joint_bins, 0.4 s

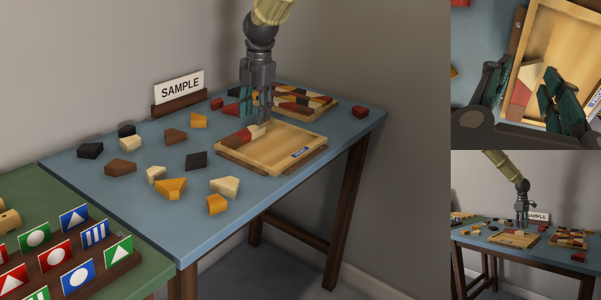R joints 138 -12 -36 110 44 -48 58, 671 -426 67, 0 0 -100, -92 39 0, 48. Torso joints 476. Camera 440 600 530, 25 -84 -48, -95 -31 4

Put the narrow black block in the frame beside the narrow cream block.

114 150 110 91 117 110 131 109 128
